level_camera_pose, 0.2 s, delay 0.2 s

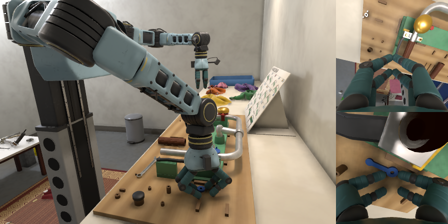R 70 356 459, 2 99 -14, 99 1 16, 20, tips 19 -18 109, 19 18 109, -19 18 109, -19 -18 109. L 158 159 1042, 0 100 0, -5 0 -100, 0, tips 19 8 131, 19 -5 130, -19 -6 130, -19 8 130. Base. Camera 364, -2 26 96, 100 6 0
R518589365502599486599501516020t500500500i500500500m500500500r500500500 L540540511500600500495500400000t500500500i500500500m500500500r500500500 B500500500

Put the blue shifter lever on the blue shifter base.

R518589365502599486599501516009t500504500i500495500m500494500r500506500 Lt500498500i500504498m500504499r500496498
